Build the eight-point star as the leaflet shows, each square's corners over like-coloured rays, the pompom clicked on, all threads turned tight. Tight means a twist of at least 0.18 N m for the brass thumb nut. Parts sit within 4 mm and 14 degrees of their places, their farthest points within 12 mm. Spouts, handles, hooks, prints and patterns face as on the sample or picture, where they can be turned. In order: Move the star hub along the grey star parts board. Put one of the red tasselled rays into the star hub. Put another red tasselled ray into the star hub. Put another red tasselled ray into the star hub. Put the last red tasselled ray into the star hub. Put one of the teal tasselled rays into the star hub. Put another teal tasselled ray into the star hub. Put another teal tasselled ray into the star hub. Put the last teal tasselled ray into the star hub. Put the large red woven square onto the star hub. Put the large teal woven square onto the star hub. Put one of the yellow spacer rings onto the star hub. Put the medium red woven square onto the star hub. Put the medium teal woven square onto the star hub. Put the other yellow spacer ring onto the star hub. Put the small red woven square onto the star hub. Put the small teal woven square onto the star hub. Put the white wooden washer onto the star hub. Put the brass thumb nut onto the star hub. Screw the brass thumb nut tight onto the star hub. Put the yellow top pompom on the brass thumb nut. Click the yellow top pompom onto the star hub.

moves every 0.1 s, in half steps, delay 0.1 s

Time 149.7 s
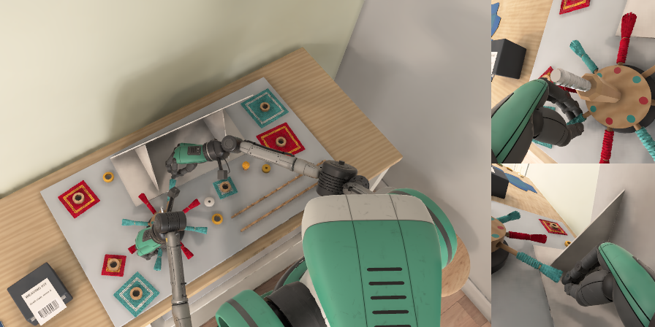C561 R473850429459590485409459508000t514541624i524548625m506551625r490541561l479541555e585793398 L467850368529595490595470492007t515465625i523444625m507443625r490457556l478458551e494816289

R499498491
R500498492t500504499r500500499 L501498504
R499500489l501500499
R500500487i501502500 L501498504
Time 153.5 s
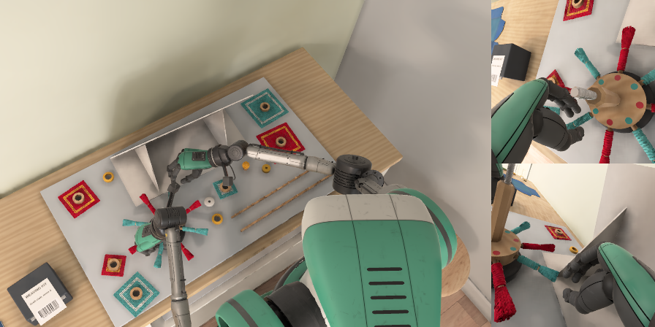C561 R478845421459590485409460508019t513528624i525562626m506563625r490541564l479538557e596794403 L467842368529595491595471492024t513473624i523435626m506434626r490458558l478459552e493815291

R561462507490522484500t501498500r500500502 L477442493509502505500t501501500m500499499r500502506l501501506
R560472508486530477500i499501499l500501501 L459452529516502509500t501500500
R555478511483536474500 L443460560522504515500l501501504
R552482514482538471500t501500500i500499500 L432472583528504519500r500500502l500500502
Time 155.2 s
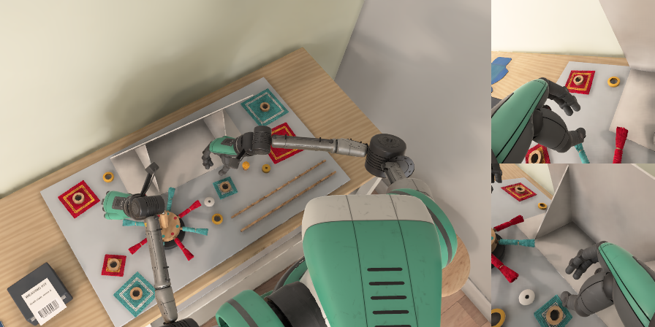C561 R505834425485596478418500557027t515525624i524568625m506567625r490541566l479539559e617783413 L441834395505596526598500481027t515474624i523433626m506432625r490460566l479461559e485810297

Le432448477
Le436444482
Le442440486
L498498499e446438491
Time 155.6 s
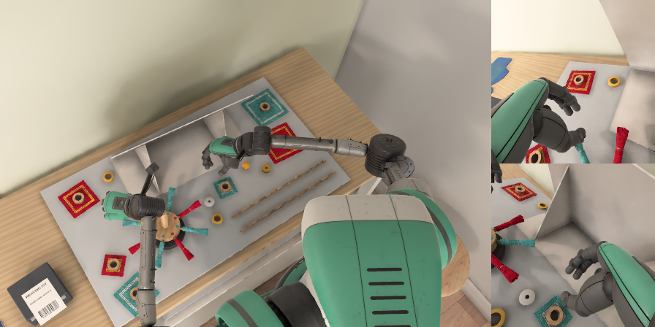C561 R504834425485596478418500557027t515525624i524568625m506567625r490541566l479539559e617783413 L441834395504596526598500482027t515474624i523433626m506432625r490460566l479461559e471799293

Le451438495
Le457438497
Le462440501
Le467440504
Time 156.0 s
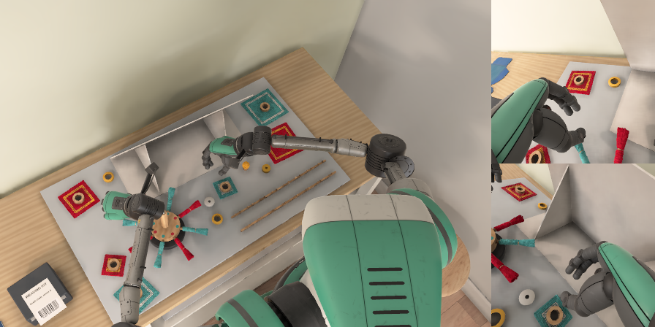C561 R505834425485596478418500557027t515525624i524568625m506567625r490541566l479539559e617783413 L441834395504596526598500482027t515474624i523433626m506432625r490460566l479461559e461787292

Le473442506
L498498499e476442509
Le478442510
Le481442513
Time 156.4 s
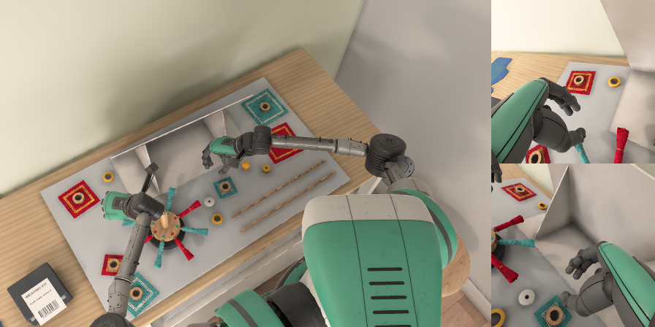C561 R505834426485596478418500557027t515525624i524568625m506567625r490541566l479539559e617783413 L442834395505596526598500481027t515474624i523433626m506432625r490460566l479461559e455775293

Le488454511
L500498500500500500500
L501500498
hold
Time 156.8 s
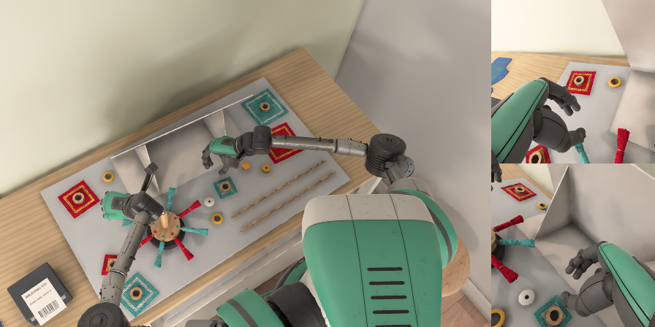C561 R504834426485596478418500557027t515525624i524568625m506567625r490541566l479539559e617782412 L441834395505596526598500481027t515474624i523433626m506432625r490460566l479461559e452766295

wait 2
R500498500 L500498500
Re501500504 Le498500499
Re500504506 Le496504499
R500498500e502512507 L500498500e494510498
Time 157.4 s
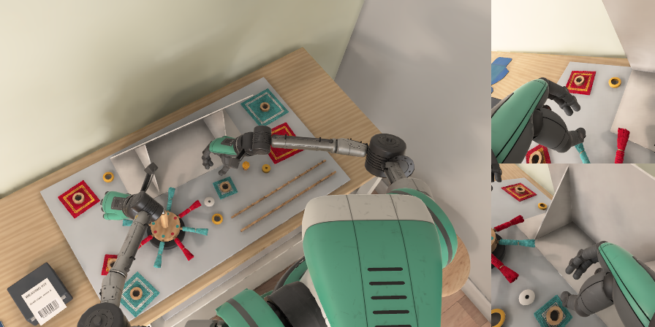C561 R504834425485596478418500557027t515525624i524568625m506567625r490541566l479539559e617782413 L441833395505596526598500481027t515474624i523433626m506432625r490460566l479461559e452766295

Re502516507 Le495514496
Re501518509 Le495516496
Re501520509 Le493520496
Re503524511 Le493522496
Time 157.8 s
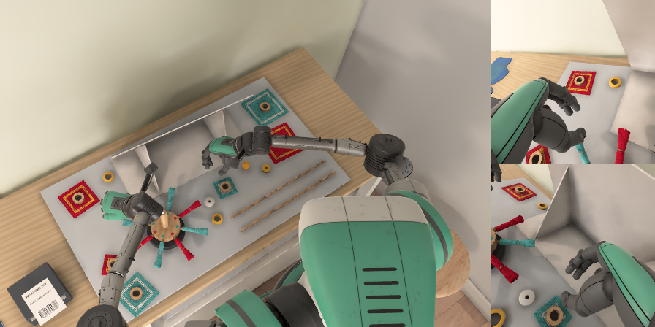C561 R504834425485597479418500557027t515525624i524568625m506567625r490541566l479539559e617785414 L441833395505596526598500481027t515474624i523433626m506432625r490460566l479461559e451769294

R500496500e502526513 L500496500e491526495
Re500528515 Le491528495
Re500532515 Le490530497
Re500532515 Le490532497
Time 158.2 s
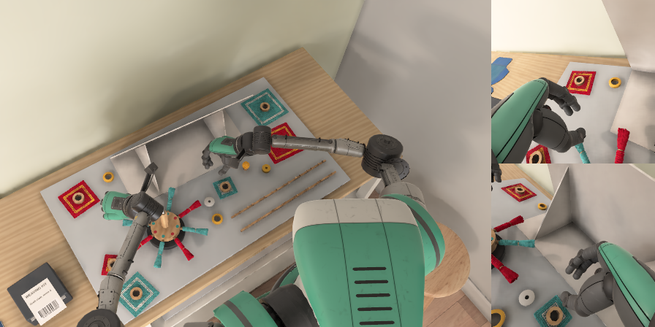C561 R505834425485597479418500557027t515525624i524568625m506567625r490541566l479539559e617791417 L441833395505596526598500481027t515474624i523433626m506432625r490460566l479461559e449774294

Re500532515 Le490532497
Re497530516 Le490530499
Re495532515 Le490532499
Re495534515 L500498500e489534501
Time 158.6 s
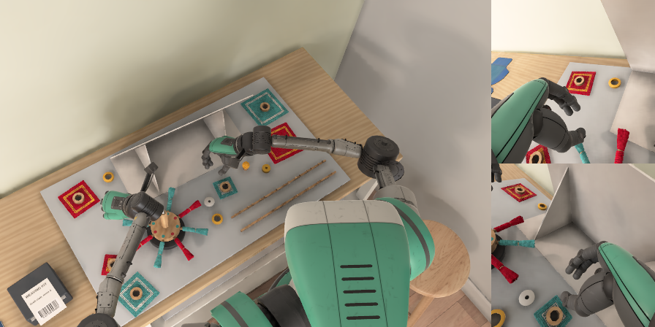C561 R505834425485597479418500557027t515525624i524568625m506567625r490541566l479539559e617797419 L441833395505596526598500481027t515474624i523433626m506432625r490460566l479461559e447781293

R498498499e495534517 Le489534501
Re493536517 Le489536503
Re493534517 Le489536503
Re493534517 Le491534503
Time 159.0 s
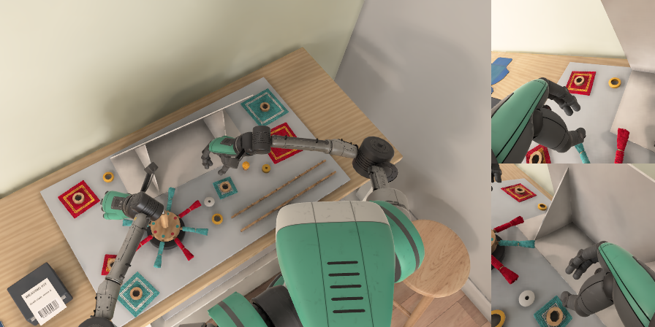C561 R504834425485597479418500557027t515525624i524568625m506567625r490541566l479539559e616804423 L441833395505596526598500481027t515474624i523433626m506432625r490460566l479461559e445788293

Re493532517 L499498502e490534505
R500498500e490532518 Le490534505
Re490532518 L500500500e490532505
R500500500e491528514 L500502500501498498500e492528504
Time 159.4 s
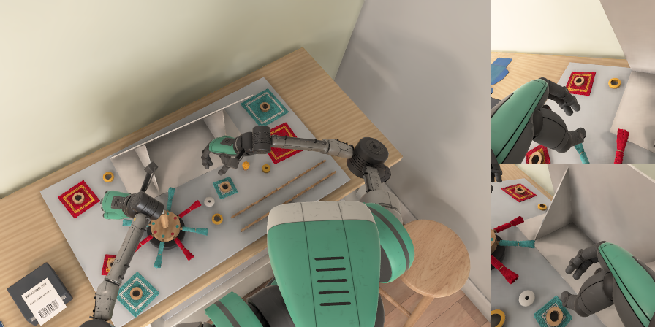C561 R505834425485597479418500557027t515525624i524568625m506567625r490541566l479539559e614811426 L441833395505596526598500481027t515474624i523433626m506432625r490460566l479461559e443795294

Re493522510 Le494522505
R498500499499500502500e496514507 L500500500500500500500e495516503
Re496512507 Le497514503
hold
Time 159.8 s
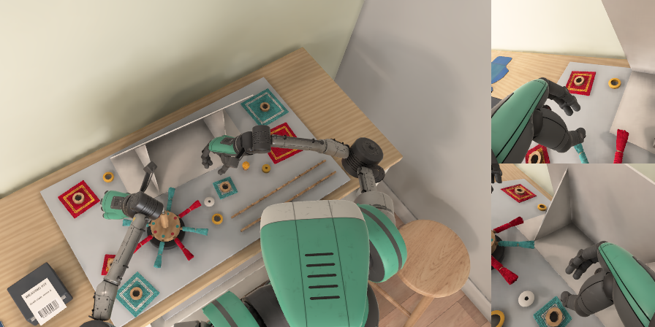C561 R505834426485597479418500557027t515525624i524568625m506567625r490541566l479539559e613816429 L441833395505596526598500482027t515474624i523433626m506432625r490460566l479461559e442800295

hold
hold
hold
hold
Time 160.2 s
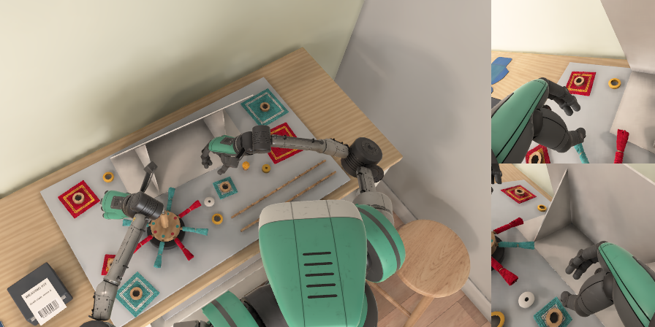C561 R504834426484596479418499557027t515525624i524568625m506567625r490541566l479539559e612816429 L441833395505596526598500482027t515474624i523433626m506432625r490460566l479461559e442800295

hold
hold
Lt500504501i500494501m500504498
Lt500515502i498482502m499516486
Lt500528501i495470500m499523469
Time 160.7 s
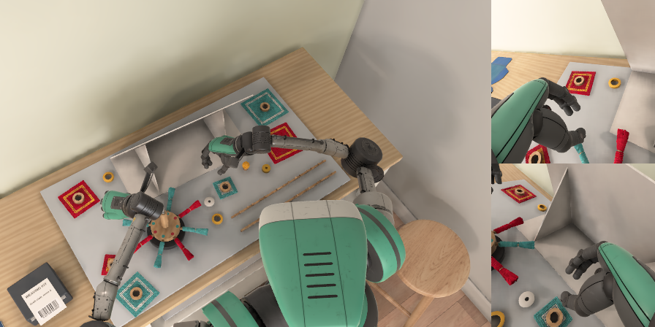C561 R504834426485596479418500557027t515525624i524568625m506567625r490541566l479539559e612817429 L441833395505596526598500481028t515475625i523431626m506433625r490460566l479461559e442800295

Lt501531498i494471497m500518459
Lt500523496i494481496m501507467
Lm501502484
Li498497499m500501494
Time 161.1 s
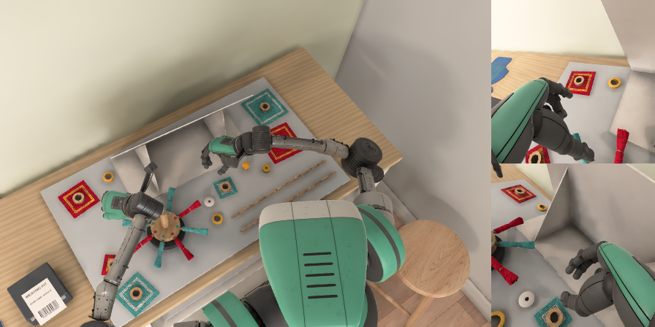C561 R504834425485596479418500557027t515525624i524568625m506567625r490541566l479539559e612817429 L441833395505596526598500481066t515508624i517397625m506457581r490460566l479461559e442800295

Lm500500497
hold
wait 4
Rt500497501i499504501m500498498
Rt500486502i497516502m499485488
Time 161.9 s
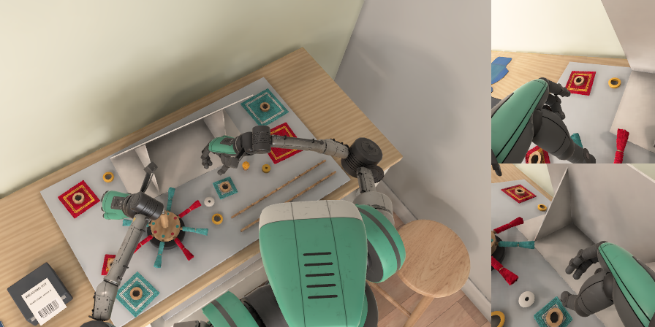C561 R504834425485596479418500557027t515525624i524568625m506567625r490541566l479539559e612817429 L441834395505596526598500481072t515512623i515394624m506456575r490460566l479461559e442800295

Rt500473501i496528501m499477470
Rt501468499i494530498m500482462
Rt501476497i494521496m501492469
Rm501499480
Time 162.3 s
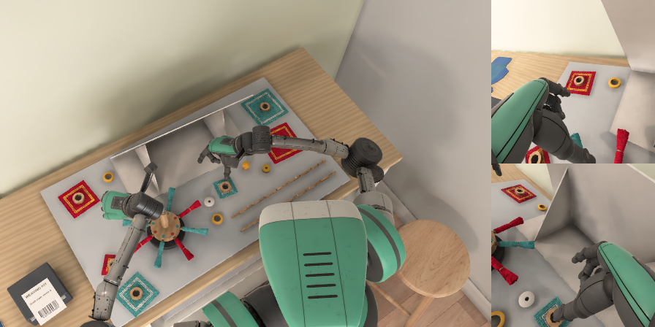C561 R504834426485596479418500557062t515495625i519600626m506544589r490541566l479539559e612817429 L441834395505596526598500481072t515512623i515394624m506456575r490460566l479461559e442800295

Rt500496499
Rm500500495
hold
hold
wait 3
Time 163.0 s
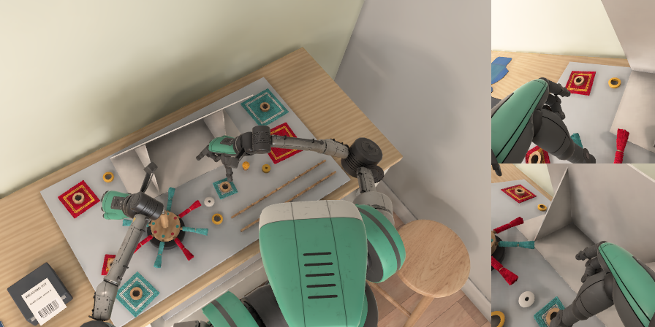C561 R504834426485596478418500557072t515488623i516606624m506544574r490541566l479539559e612817429 L441834395505596526598500481072t515512623i515394624m506456575r490460566l479461559e442800295

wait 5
R512502508498498499500t500504501i500496501 L500500500500510500500
R527504521498494499500t499509502i499491502 L500500500500522500500
R551510545496490501500t499513501i499489501 L498500499500540500500
R573514563493484502500t500512499i500487497 L498498499500554500500
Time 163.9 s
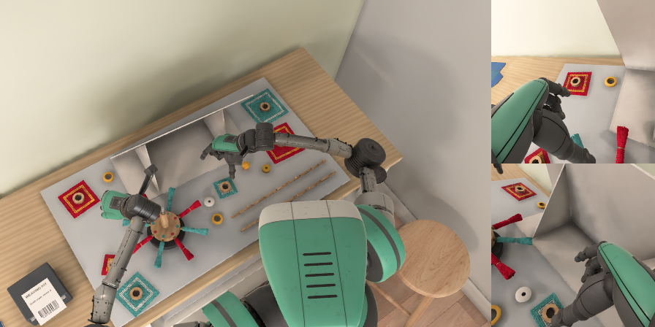C561 R508835428485596477416500555062t515494625i515599625m506544574r490541566l479539559e615817429 L441834395508596525596500472072t515512623i515394624m506456575r490460566l479461559e442801294

R591518579491482503500t500510495i500489493 L498500499500562500500
R597518585491480503500t500509489i500488485 L498498499502566501500
R600520588491478503500t501511484i501489486 L498500499502566501500
R600518588491476503500t501510487i500497493 L496500501500566500500
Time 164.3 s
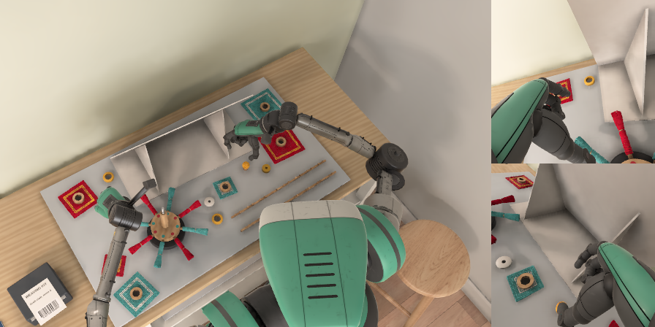C561 R526838444487594470410501544038t515509617i515581614m506544574r490541566l479539559e631816425 L441834395517597520574500433072t515512623i515394624m506456575r490460566l479461559e443800285

R600520588491478503500t500505492i500497496 L497500501500566500500
R598520587491478503500t499501500i500499500 L497500501500566500500
R598520583491478503500t500506499i501492497m500500498r500500498l500500498 L497500501500566500500
R591520577491478503500t500501500i500501500m500499500r500499500l500499500 L497500501500568500500
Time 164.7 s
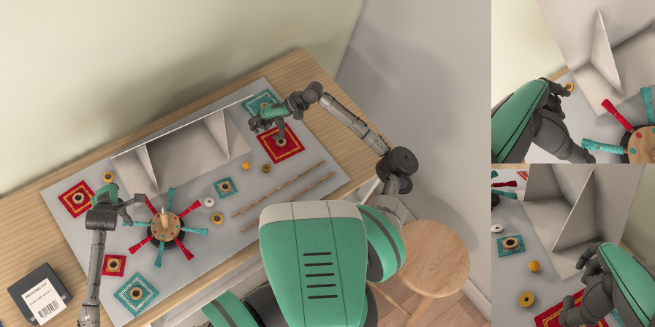C561 R544842460489592463405501531029t516516607i516577608m506544574r490541566l479539559e638815422 L441834395523597511542500409072t515512623i515394624m506456575r490460566l479461559e443801283

R572526558493482502500t501507497i501496497m500500498r500500499l500500499 L500502500500566500500e495506536
R550530535496488501500t501498499i500502500m500500501r500500501l500500501 L500502500500562500500
R526532512498494499500t500498500 L502500501500550500500
R511528497 L502500501500534500500
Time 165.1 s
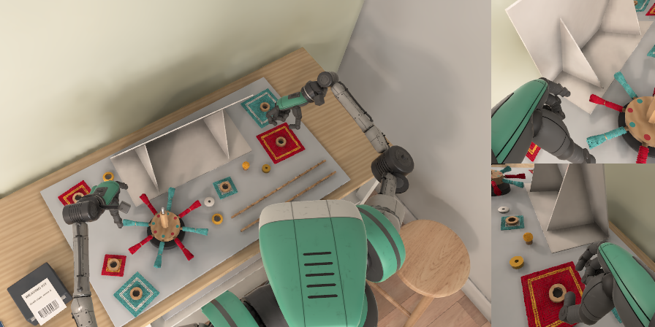C561 R560847472491590456402500519024t516520606i517574607m506544574r490540566l478539559e635816423 L441834395526597499493500400072t515512623i515394624m506456575r490460566l479461559e442802289

R502518494 L500500500500516500500
hold
hold
hold
hold
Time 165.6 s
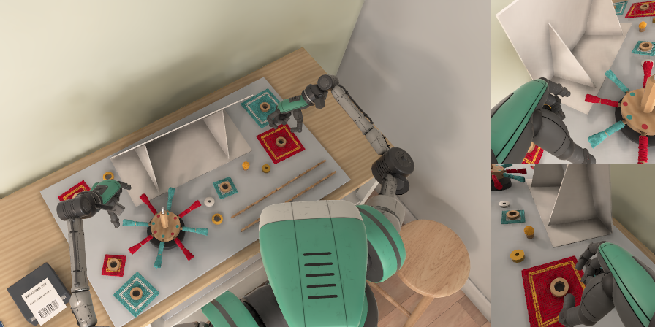C561 R560851472492590456402500519026t516518607i516575607m506544574r490540566l478539559e635818423 L441834394526597496483500402072t515512623i515394624m506456575r490460566l479461559e442803293

R500498500500498500500
Re501492503
hold
hold
hold
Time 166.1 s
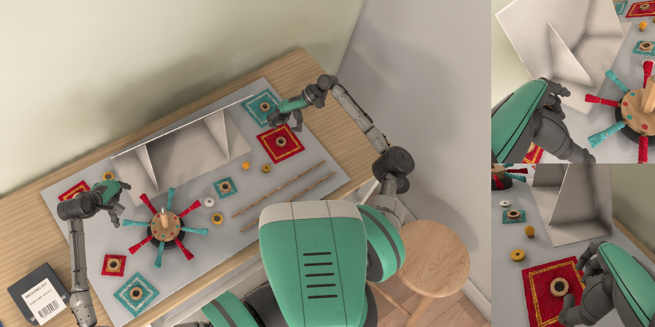C561 R560850472493590456402500518026t516518607i516575607m506544574r490540566l478539559e636817423 L441834394526597496483500402072t515512623i515394624m506456575r490460566l479461559e442803293

hold
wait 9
R498508493
R497520484
R495534477502500501500
